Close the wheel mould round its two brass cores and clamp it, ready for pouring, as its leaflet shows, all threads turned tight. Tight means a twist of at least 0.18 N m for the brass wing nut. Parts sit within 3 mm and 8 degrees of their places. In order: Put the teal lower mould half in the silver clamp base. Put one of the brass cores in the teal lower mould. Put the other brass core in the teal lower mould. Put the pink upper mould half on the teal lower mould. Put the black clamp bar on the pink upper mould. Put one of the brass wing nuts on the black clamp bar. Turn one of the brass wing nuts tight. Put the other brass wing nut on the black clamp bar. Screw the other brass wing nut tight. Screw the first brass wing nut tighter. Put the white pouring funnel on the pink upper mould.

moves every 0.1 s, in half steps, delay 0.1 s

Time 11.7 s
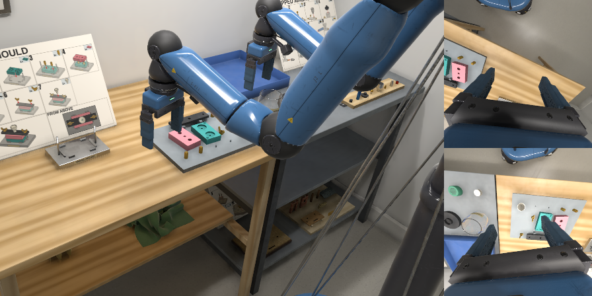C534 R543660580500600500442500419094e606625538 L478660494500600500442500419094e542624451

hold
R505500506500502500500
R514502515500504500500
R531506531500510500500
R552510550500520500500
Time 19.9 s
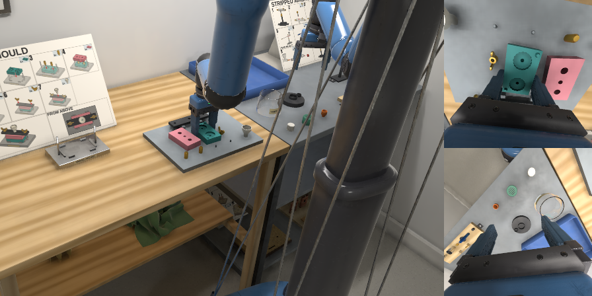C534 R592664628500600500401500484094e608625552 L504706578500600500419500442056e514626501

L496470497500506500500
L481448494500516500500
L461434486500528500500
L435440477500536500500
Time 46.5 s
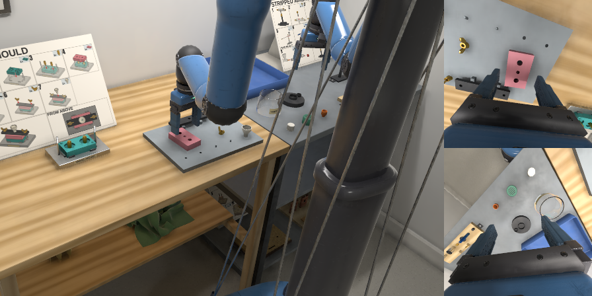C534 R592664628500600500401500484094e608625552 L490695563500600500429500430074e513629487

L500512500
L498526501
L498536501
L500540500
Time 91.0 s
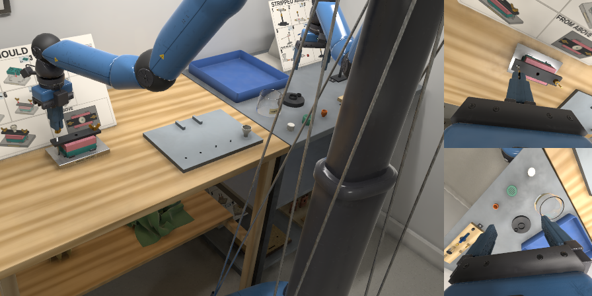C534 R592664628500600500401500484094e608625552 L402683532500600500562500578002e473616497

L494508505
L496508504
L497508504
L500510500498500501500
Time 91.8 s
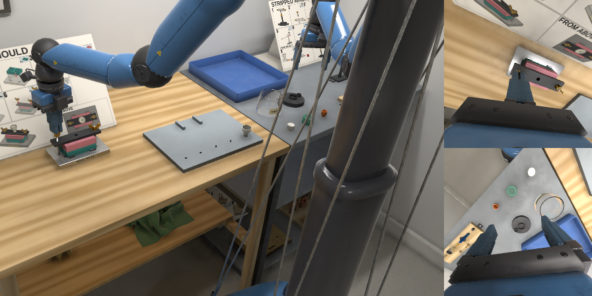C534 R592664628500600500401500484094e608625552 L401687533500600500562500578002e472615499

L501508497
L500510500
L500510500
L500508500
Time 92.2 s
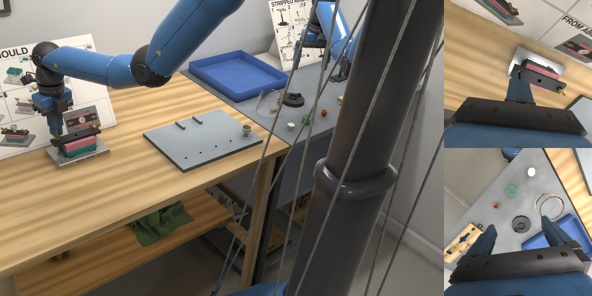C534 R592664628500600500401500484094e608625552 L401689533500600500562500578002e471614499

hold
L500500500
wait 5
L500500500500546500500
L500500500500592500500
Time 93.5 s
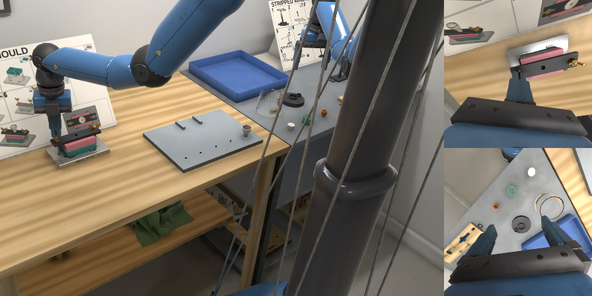C534 R592664628500600500401500484094e608625552 L401690533500600500600500504002e471614499

L501500502500606500500
L501500502500606500500
L500500500502606499500
L500500500502608499500
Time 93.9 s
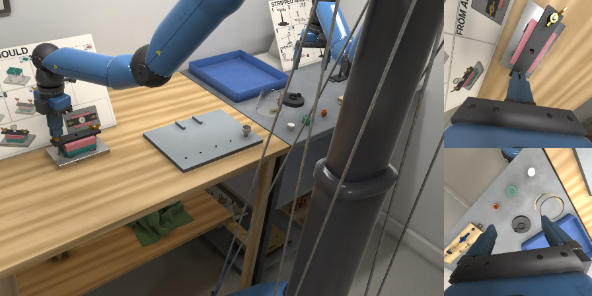C534 R592664628500600500401500484094e608625552 L400690533500600500572500430002e471615499

L500500500500608500500
L501500502500606500500
L501500502500606500500
L500500500500606500500
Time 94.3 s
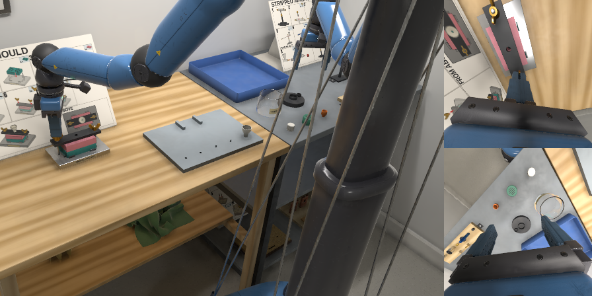C534 R592664628500600500401500484094e608625552 L400690533500600500498500400002e471614499

L500500500500606500500
L500500500500606500500
L500500500500606500500
L500500500500606500500
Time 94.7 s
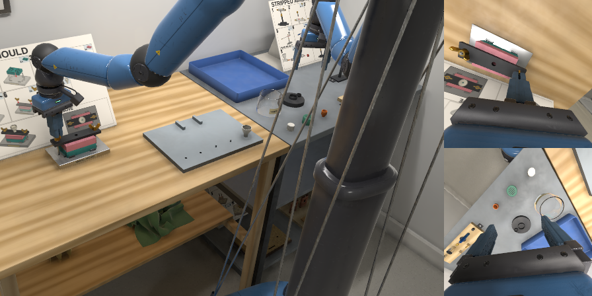C534 R592664628500600500401500484094e608625552 L401690533500600500426500433002e471614499

L500500500500606500500
L500500500500608500500
L500500500500608500500
L500500500500606500500
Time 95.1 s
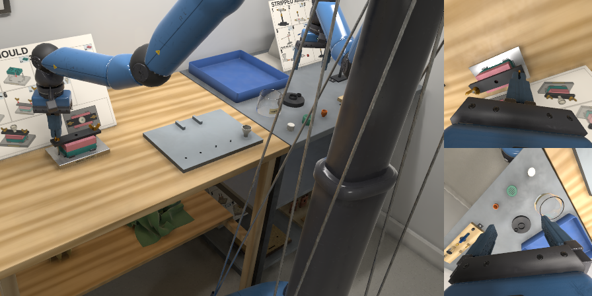C534 R592664628500600500401500484094e608625552 L401690533500600500400500509002e471614499

L500500500500606500500
L500500500500606500500
L500500500500606500500
L500500500500606500500
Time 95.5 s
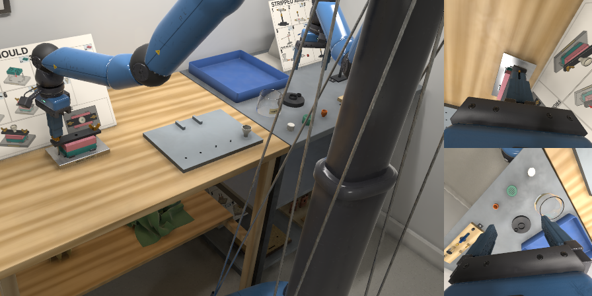C534 R592664628500600500401500484094e608625552 L401690533500600500438501578002e471614499

L500500500500606500500
L500500500500600500533
L500500500500562500500
L500500500500522500500
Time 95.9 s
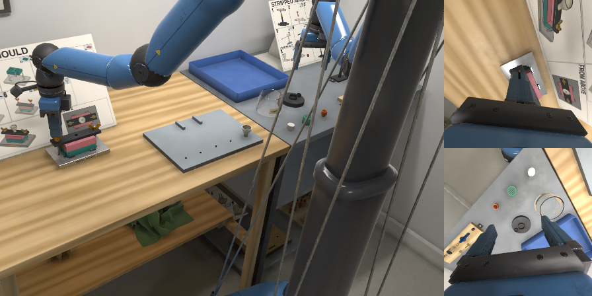C534 R592664628500600500401500484094e608625552 L401690533500600499508501600002e471614499

hold
hold
hold
hold
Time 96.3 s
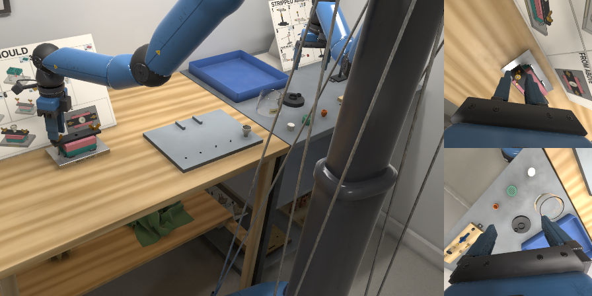C534 R592664628500600500401500484094e608625552 L401690533500600499512501599035e471614499

hold
L518504491502498499500
L534508483
L533508481
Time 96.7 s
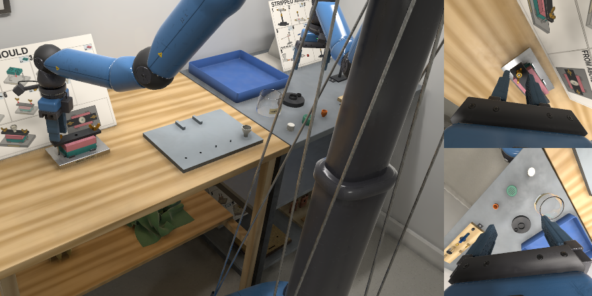C534 R592664628500600500401500484094e608625552 L404691531500600500511500599035e475617497

L520502481
L505500470
L496500462
L488500468
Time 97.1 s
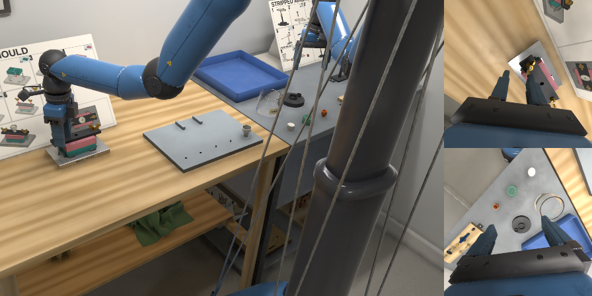C534 R592664628500600500401500484094e608625552 L406691525500600500511500599036e479620493

L483500480
L471500492
L462500501
L456498506
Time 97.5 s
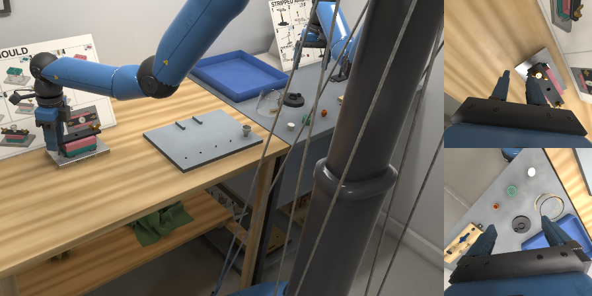C534 R592664628500600500401500484094e608625552 L401691522501600500511500599035e473617494

L454498507
L467500510
L482500518
L495498530
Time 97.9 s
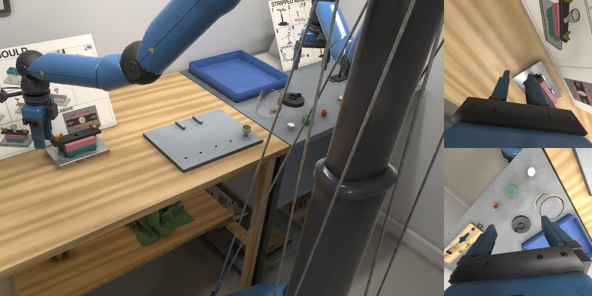C534 R592664628500600500401500484094e608625552 L393692525501600500511500599035e465611497

L504498538
L513498534
L518498522
L530500507
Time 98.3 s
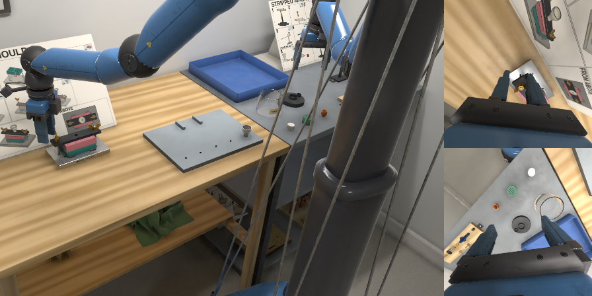C534 R592664628500600500401500484094e608625552 L395691531500600500511500599035e465610500

L539500498
L546500493
L545500491
L532500488
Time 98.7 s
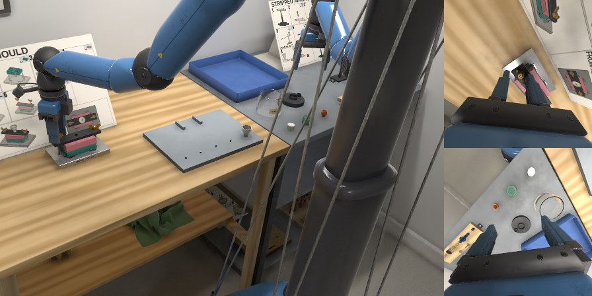C534 R592664628500600500401500484094e608625552 L404691531500600500511500599035e475617497

L519500484
L505502470
L496502462
L487502466
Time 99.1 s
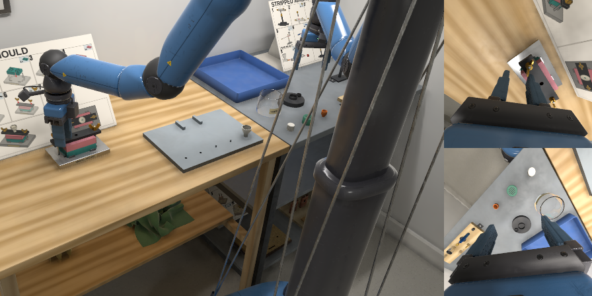C534 R592664628500600500401500484094e608625552 L406691525500600500511500599036e479620493

L482500478
L470498490
L461498502
L456498506
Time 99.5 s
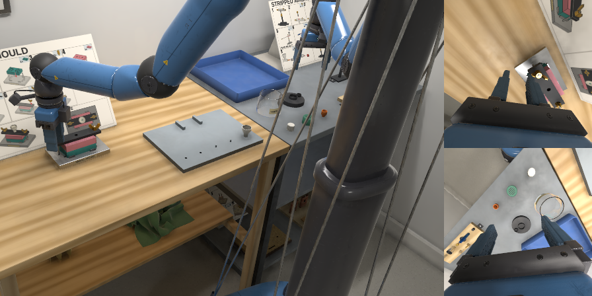C534 R592664628500600500401500484094e608625552 L401692522501600500511500599035e473617494

L456498506
L468500512
L481500516
L495498530
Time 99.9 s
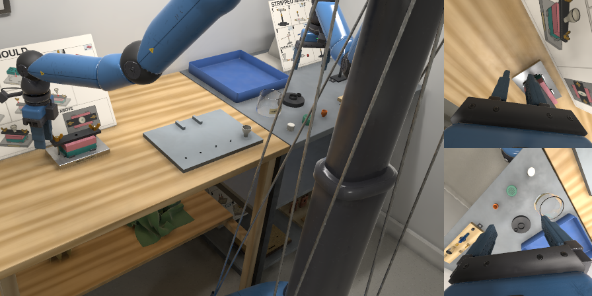C534 R592664628500600500401500484094e608625552 L393692525501600500511500599035e465611497

L504498538
L513498534
L518498522
L529500508
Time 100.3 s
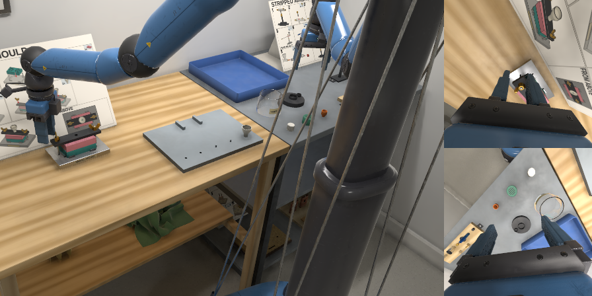C534 R592664628500600500401500484094e608625552 L395692531500600500511500599035e465610500

L539500498
L546500493
L545500491
L532500488
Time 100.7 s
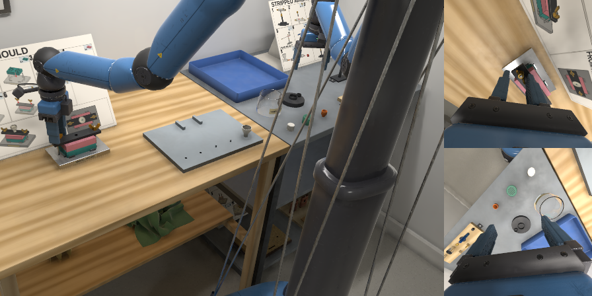C534 R592664628500600500401500484094e608625552 L404692531500600500511500599035e475617497

L519500484
L505502470
L496502462
L487502466
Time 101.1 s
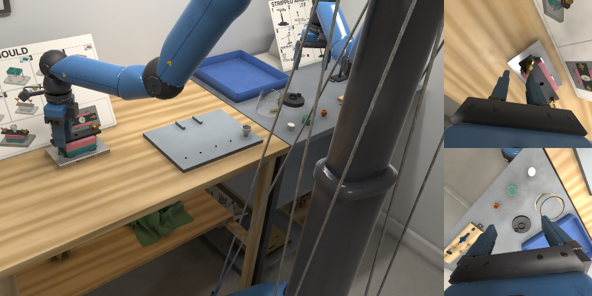C534 R592664628500600500401500484094e608625552 L406692525500600500511500599036e479620493

L482500478
L471498492
L461498502
L456498506
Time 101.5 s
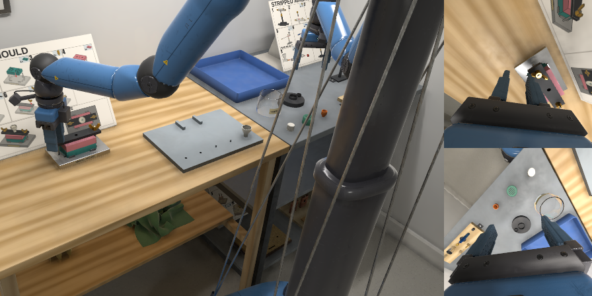C534 R592664628500600500401500484094e608625552 L401692522501600500511500599035e473617494

L456498506
L467500510
L481500516
L495498530
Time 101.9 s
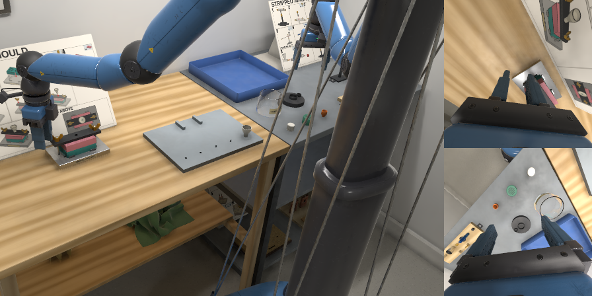C534 R592664628500600500401500484094e608625552 L393692525501600500511500599035e465611497

L504498538
L513498534
L518498522
L529500508
